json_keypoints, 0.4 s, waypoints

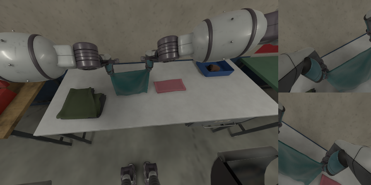R 636 -117 1078, 12 6 -99, 99 5 12, 0, tips 20 47 153, 30 62 155, 9 62 154. L 621 126 1079, 13 -5 -99, -99 -6 -12, 0, tips 21 -47 154, 30 -62 155, 6 -58 153. Base. Head -6 54. Camera 157 -7 1485, 58 -6 -81, -10 -100 0
{"right": {"points": [621.2, -124.2, 1196.6, 625.6, -118.0, 1076.5, 645.4, -116.9, 1078.9], "thumb": [20.4, 47.1, 153.4], "index": [30.0, 61.8, 154.7], "middle": [9.1, 61.7, 154.3]}, "left": {"points": [606.1, 131.3, 1197.7, 611.5, 125.1, 1077.5, 631.3, 126.2, 1080.0], "thumb": [20.6, -46.6, 154.1], "index": [30.1, -62.3, 154.8], "middle": [5.7, -58.4, 153.1]}, "base": [0.0, 0.0, 0.000], "head": [-0.100, 0.951]}

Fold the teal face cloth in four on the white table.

{"right": {"points": [649.9, -120.7, 1176.1, 656.5, -111.2, 1056.3, 676.2, -109.8, 1059.1], "thumb": [26.0, 85.2, 135.5], "index": [27.7, 35.6, 141.4], "middle": [6.7, 49.5, 147.2]}, "left": {"points": [634.9, 140.5, 1177.3, 642.3, 132.2, 1057.4, 662.1, 133.0, 1060.2], "thumb": [26.3, -87.0, 135.5], "index": [28.1, -35.8, 142.2], "middle": [6.6, -48.8, 147.7]}, "base": [0.0, 0.3, 0.000], "head": [-0.097, 0.949]}
